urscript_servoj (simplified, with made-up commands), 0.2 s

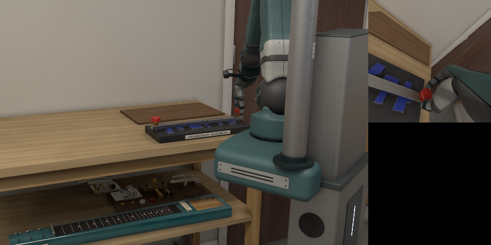R joints 51 11 133 -1 0, 359 -343 70, 1 0 -100, 63 -78 1, 15, tips 10 24 125, 19 64 125, 6 44 70. Torso joints 581. Base. Camera -416 1090 454, 56 -79 -26, -81 -58 1
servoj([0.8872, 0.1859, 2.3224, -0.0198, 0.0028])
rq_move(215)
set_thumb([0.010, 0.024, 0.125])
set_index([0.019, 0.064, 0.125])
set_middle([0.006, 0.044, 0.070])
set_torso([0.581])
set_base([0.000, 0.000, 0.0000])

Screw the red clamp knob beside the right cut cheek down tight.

servoj([0.8877, 0.1862, 2.3214, -0.0182, 0.0029])
rq_move(252)
set_thumb([0.019, 0.029, 0.124])
set_index([0.015, 0.061, 0.124])
set_middle([0.006, 0.044, 0.069])
set_base([0.000, 0.000, 0.0004])
